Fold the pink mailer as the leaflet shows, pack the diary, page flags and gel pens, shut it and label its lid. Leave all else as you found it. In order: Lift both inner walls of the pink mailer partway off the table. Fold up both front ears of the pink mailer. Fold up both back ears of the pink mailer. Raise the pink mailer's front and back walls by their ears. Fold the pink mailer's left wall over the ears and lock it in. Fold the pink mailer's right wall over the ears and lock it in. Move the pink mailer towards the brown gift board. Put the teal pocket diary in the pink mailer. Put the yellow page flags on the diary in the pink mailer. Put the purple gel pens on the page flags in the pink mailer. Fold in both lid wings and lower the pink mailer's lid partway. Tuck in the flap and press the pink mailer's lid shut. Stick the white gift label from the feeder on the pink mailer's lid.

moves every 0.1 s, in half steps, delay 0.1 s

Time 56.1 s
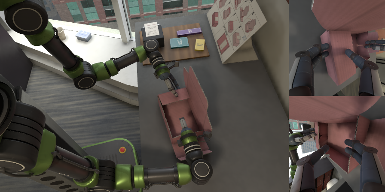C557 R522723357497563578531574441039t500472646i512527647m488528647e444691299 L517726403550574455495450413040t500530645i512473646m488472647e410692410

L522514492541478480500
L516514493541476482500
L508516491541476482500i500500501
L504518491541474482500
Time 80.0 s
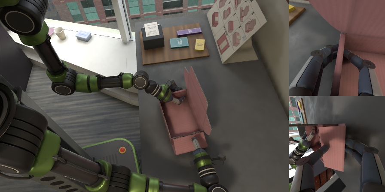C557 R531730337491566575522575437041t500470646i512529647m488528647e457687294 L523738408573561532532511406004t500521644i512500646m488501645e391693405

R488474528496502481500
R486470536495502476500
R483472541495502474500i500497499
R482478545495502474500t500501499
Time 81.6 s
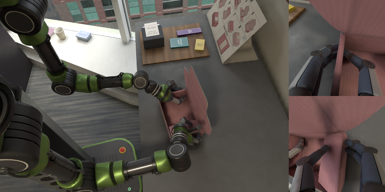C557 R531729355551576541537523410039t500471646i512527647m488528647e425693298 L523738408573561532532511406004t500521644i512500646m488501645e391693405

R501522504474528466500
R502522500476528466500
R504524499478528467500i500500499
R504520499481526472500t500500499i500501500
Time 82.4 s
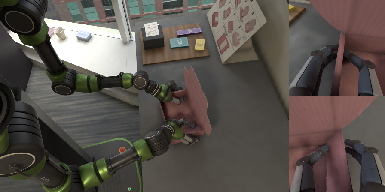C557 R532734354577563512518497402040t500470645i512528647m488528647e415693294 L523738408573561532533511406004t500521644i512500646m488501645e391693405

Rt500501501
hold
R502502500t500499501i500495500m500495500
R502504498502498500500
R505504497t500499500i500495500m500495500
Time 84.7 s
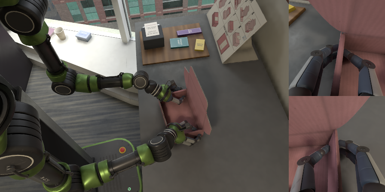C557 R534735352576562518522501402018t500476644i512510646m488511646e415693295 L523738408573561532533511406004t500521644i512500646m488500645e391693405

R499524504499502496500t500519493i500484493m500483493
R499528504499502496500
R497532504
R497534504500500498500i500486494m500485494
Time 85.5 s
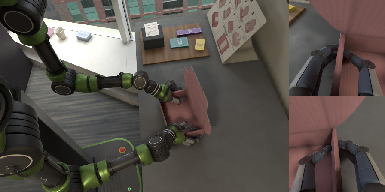C557 R534737352578561515519499402010t500482642i512509645m488509645e415692294 L522738408573560532533511406004t500521644i512500646m488500645e391693405

Rm500486494
hold
hold
hold
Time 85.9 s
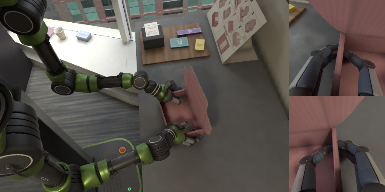C557 R534737352578561514519499402008t500483642i512508644m488508645e415693295 L522738408573560532533511406004t500521644i512500646m488500645e391693405

hold
hold
hold
hold
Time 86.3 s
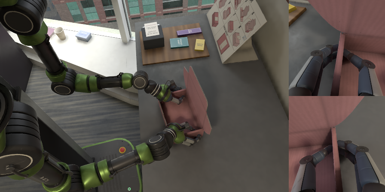C557 R534737352578562514519498402007t500484642i512508644m488508645e415693295 L522738409573560532533511406004t500521644i512500646m488500645e391693405

R497530505504494491500
R497532505505496487500
R495534505504496482500
hold
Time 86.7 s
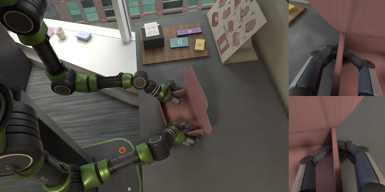C557 R534737352579560514519497402004t500486641i512508644m488508645e415693294 L522738409573560532533511406004t500521644i512500646m488500645e391693405

R495536505t500511496i500484494m500484493
hold
hold
hold
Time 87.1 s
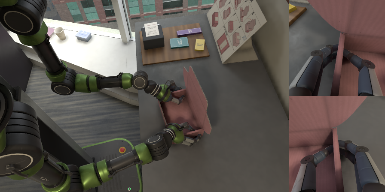C557 R534737352581558513520495402004t500487641i512508645m488508645e415693294 L522738409573560533533511406004t500520644i512499646m488500645e391693405

hold
R493540503t500507497i500486494m500486495
R493542503511498494500t500505498i500488495m500488496
Rt500504499i500489496m500489496
Rt500502499i500489496m500490496
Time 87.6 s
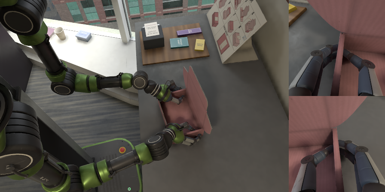C557 R534737352581557514521495402004t500487641i512509646m488508645e415693294 L522738409573560533533511406004t500520644i512499646m488500645e391693405

Ri500490496
Rt500501500m500491497
Ri500491497
Rt500501500
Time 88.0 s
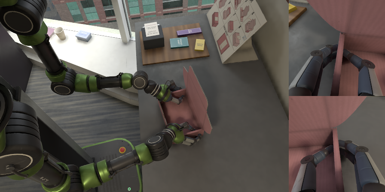C557 R534737352581557514521495402005t500486642i512509646m488508645e415693294 L522738409573560533533511406004t500520644i512499646m488500645e391693405

R492540500t500503499i500490496m500490496 Lt500482493m500513492
R494530501507498497500t500504499i500489496m500489496 L503514496504502491500t500484494i500515492m500512493
R496518501504500499500 L502506498t500485495i500514493m500511494
R498504502502500498500i500489496 L502496500504502493500t500486495i500513493
R499490504t500505498 L500488500t500486495m500510495
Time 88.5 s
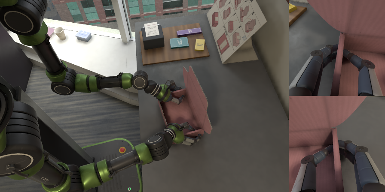C557 R534737352580558512519494402005t500485642i512507645m488507645e415693294 L522738409572561533533511406004t500521644i512499646m488500645e390693405

R501478504501496494500m500490496 L500480500t500486495i500512494
R501472504 L500476498t500487495
R499476504t500508497i500489496m500489496 L498482498t500489496i500511495m500509496
R495484503501498496500 Lt500487496i500512494m500510495
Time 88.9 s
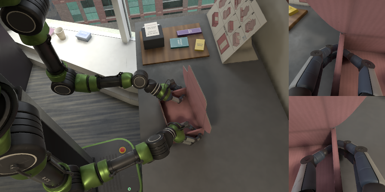C557 R535734352581558513520495402005t500485643i512507645m488506646e414693294 L522735409574559533533511406004t500521644i512499646m488500645e389693405

hold
Lt500488496
R500500502
hold
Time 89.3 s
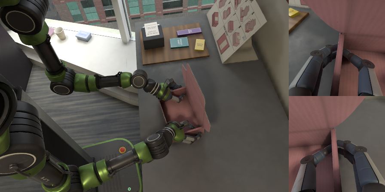C557 R535733352581557514520495402004t500485643i512506646m488506646e414692294 L522735409574558533533511406004t500520644i512499646m488499646e389693405

R498494502e502494500 L498494498e500494500
R498480502e502480500 L498480498e500480500
R498460502e502462500 L498460498e500462500
R498444502e502450500 L499444496e500450500
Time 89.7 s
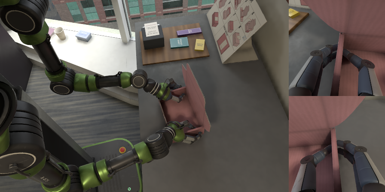C557 R535731352581557514520495402004t500484643i512506646m488506646e414690294 L522733409574558533533511406004t500520644i512499646m488499646e389690405

R498434502e502444500 L499432496e500444500
R498434502e502444500 L499434496e500444500
R498440502e502444500 L498440498e500444500
R498454502e502444500 L496454497e500444500
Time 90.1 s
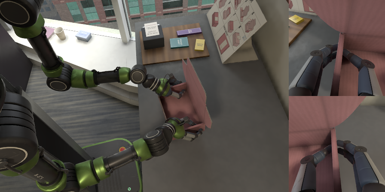C557 R535721352581557514520495402004t500484643i512506646m488506646e414681294 L522723409575558533533511406004t500520644i512499646m488499646e389681405

R500472502e504460501 Le500460500
hold
hold
Rm500489495
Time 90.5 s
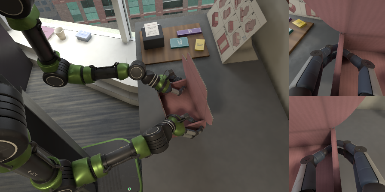C557 R535717352581557514520495402004t500484643i512506646m488506646e414676294 L522719409574558533533512406004t500520644i512499646m488499646e389676405

hold
R498496502
hold
B501504500
B505515500
B510529499
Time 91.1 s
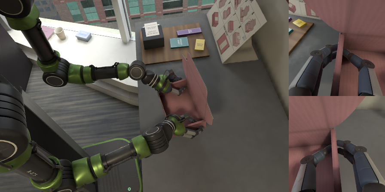C557 R535717353581557514520495402004t500484643i512506646m488506646e414676296 L522718410574558534533512406004t500520644i512499646m488499646e389676407

L501500506 B514542499
B517552499
B518558499
B519559498
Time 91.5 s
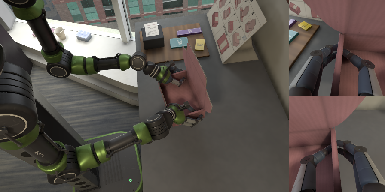C557 R537717372581557513520495402004t500484643i512506646m488506646e416676317 L524719429575558533533511406004t500520644i512499646m488499646e391676429

B518555498
B515547499
Ri500490496m500488494 B511535499
B507521499
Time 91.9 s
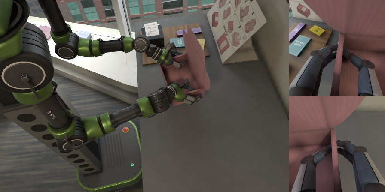C557 R539717395581557513519494402004t500484643i512506646m488506646e417676338 L527719452575558533532511406004t500520644i512499646m488499646e393676450

hold
hold
hold
hold
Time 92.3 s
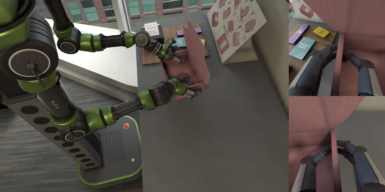C557 R539717397581557513519495402004t500484643i512506646m488506646e417676340 L527718454575558533532512406004t500520644i512499646m488499646e393676452

hold
hold
hold
hold
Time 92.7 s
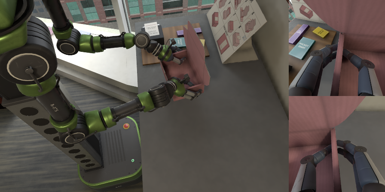C557 R539717398581557513519495402004t500484643i512506646m488506646e418676340 L527719455575558533532511406004t500520644i512499646m488499646e394676452

hold
R498508500 L499508496
R500522502 L499520496498500500500
R501542504 L502540498498500502500
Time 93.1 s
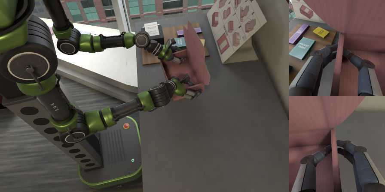C557 R539718397581557513519495402004t500484643i512506646m488506646e418676340 L527719454575558533532511406004t500520644i512499646m488499646e394676452

R503556507 L502556498497500504500
R505566507 L504566499
R503568505502498500500 L505568497497500504500
R501562504 L503560496
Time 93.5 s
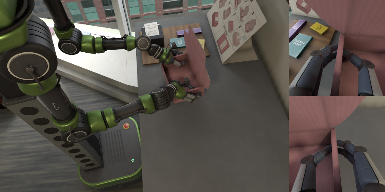C557 R540727398581557513519495402004t500484643i512506646m488506646e420676341 L528728455574559532533511406004t500520644i512499646m488499646e396676452

R501550504 L501548496
R499538504 L499536496
R499528504 L499526496
L499516496
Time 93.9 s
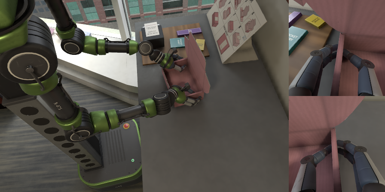C557 R540735398581557514520495402004t500485643i512506646m488506646e422677342 L528736455573560532533511406004t500520644i512499646m488499646e399677452

R497508504
hold
hold
R497500504t500506498i500492496m500490495 Lt500492497i500509495m500509495
R497498504t500502500i500497499m500497499 L499498496t500497499i500503499m500503499
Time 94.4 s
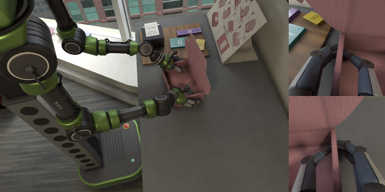C557 R540736398581557514520496402005t500484643i512506646m488506646e423677342 L528738455573561532533511406005t500520644i512498646m488499646e399677452

Rt500499500i500501500m500501500 L497496495t500501500i500499500m500499500
R496494501t500498500i500502500m500502500 L497494495t500502500i500498500m500498500
R496486501500500500500t500497500i500503500m500503500 L497486495500500500500t500504500i500497499m500497499
R496476499502500502500t500496500i500504500m500503500 L495476495498500502500t500505500i500497499m500497499
R489462502501498516500t500486501i500516499m500515499 L490460490492504511500t500513501i500483499m500482499
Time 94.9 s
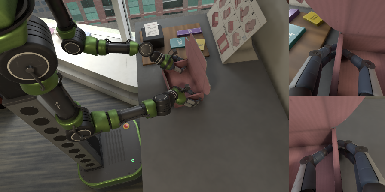C557 R540735398581557514520496402011t500482643i512510647m488510647e422677342 L528737454573561532532510406011t500523644i512494647m488495646e399677452

R481452502498498528500t500487502i500521499m500519499 L481448486483508523500t500512501i500474499m500476500
R475448503496498540500t500492502i500515500m500515500 L475442483479510532500t500508501i500479500m500480501
R473450502496498546500t500499501 L471444482476510538500t500501500i500489500m500489501
R473454502496498550500i500501501 L472448480475510540500t500496500
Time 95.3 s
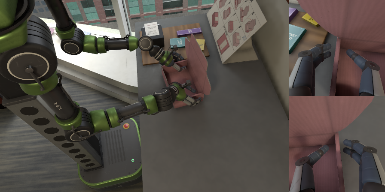C557 R537729399571569515522498402040t500470645i512528646m488526646e423677342 L525729452566571523528506404044t500535645i512473646m488474646e398677452

R471458504498498551500 L474452480475508540500t500494500m500499500
R470460506500498551500 L474458478473508539500i500501500
R468464506502496549500 L474462478473506541500
R468466508504496550500 L474466478473506541500
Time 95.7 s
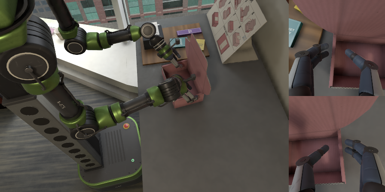C557 R532722400549586514523503403040t500471645i512528647m488527646e429677345 L521722448550586509523497403040t500529645i512472646m488472647e404677452

R468468508506496550500 L476470479475504542500
R469476510504496550500 L478478479477504542500
R471486510502496549500 L478488479478504545500
R475498511496496546500 L481498482483504543500
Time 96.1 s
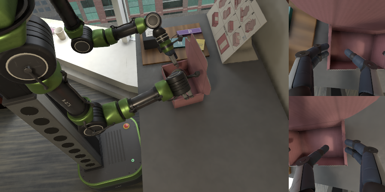C557 R527718401523596517523512403039t500471645i512528647m488527646e437676348 L517718444529596495522488403039t500529645i512472646m488472646e413676453

R478508510495496544500 L485506483487506540500
R484508507496496530500 L488508489492504529500
hold
R496500499499498506500 L495502497
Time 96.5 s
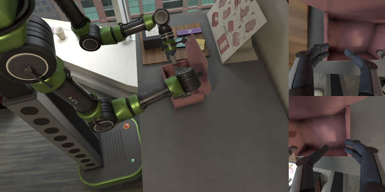C557 R523719403502599515522515404039t500471645i512528647m488527646e445675350 L514719442508599487522486404039t500529645i512472646m488472646e420675454

R496500499
hold
hold
hold
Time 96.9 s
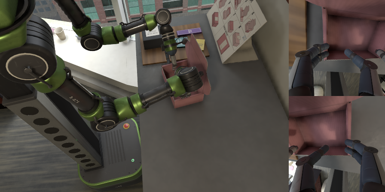C557 R523719403500599515522515404039t500471645i512528647m488527646e445675350 L514719441507599487523486404039t500529645i512472646m488472646e421675454

hold
R498498498 L498500502
hold
hold
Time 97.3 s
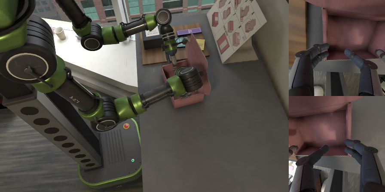C557 R523719403500599515522515404039t500471645i512528647m488527646e445675350 L514720442507599487523486404039t500529645i512472646m488472646e421675454

hold
hold
R498508498 L498508500
R498516498 L496518499
R499524496 L496524499500498500500
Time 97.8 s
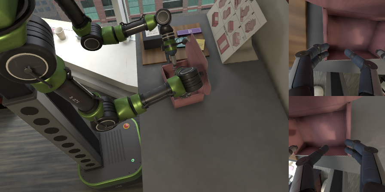C557 R523720402500599515522515404039t500471645i512528647m488527646e445675350 L514721442507599487523486404039t500529645i512472646m488472646e420675454

R499526496500498500500 L496526501
R499524496 L498524502
R499524494 L495524503
R499528496 L495528503i500499501
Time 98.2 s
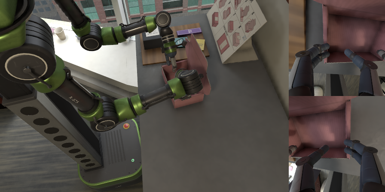C557 R523723402500599515523514404036t500471645i512525646m488525645e445675350 L514723442507599487523486404036t500529645i512475645m488475645e420675454

R499534496i500504501m500504502 L497532504i500497501m500496502
R499538496i500506502m500506503 L497538504i500495502m500494503
R498540498i500507503m500508504 L498540502i500493503m500492504
R498540498i500509504m500510505 L498540502i500492504m500490505
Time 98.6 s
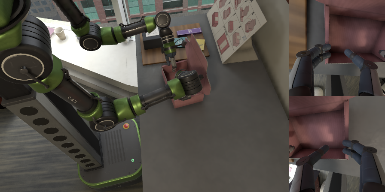C557 R523724401501599514523513404033t500471645i512521644m488521643e446674350 L513724443508599489523487404033t500529645i512478644m488479643e421675454

R498540500i500511504m500512505 Li500490504m500488506
Ri500513504m500514506 Li500488505m500486506
Ri500515505m500516507 Li500486505m500484507
Ri500517505m500518507 Li500484505m500482507
Ri500518505m500519507 Li500483505m500481507
R498532502i500520505m500521507 L498532498t500508500i500473504m500471506
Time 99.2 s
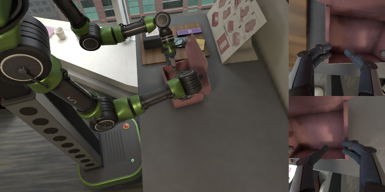C557 R523724401502599513523512404033t500471645i512521644m488521643e446674350 L513724443508599489523488404033t500529645i512478644m488479644e421675454

R498520502i500521505m500522507 L498518498t500517500i500461502m500458503
R497500504i500522505m500523507 L498496498t500524500i500449498m500452501
R497474504i500522504m500523506 L496468499t500527500i500443494m500443496
R497454495503502495500i500521503m500523504 L488448516500492500500t500525500i500433486m500433487
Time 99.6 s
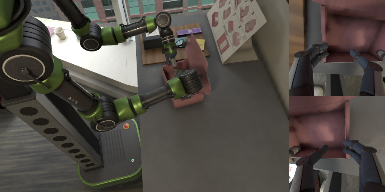C557 R523722402500599514523514404039t500471645i512528648m488526648e446675350 L514722441507599488524487404080t500552646i512448648m488460649e421675454

R500442480502502482500m500521502 L476438536503480496500t500522500i500460490m500441483
R499442465500502469500i500496499m500498499 L465436550507468495500i500498501m500491498
R499458449500502461500i500487498m500486497 L454450562511458494500i500516509m500514508
R503474439499502455500i500486497m500484496 L457464569513454497500i500517508m500520510
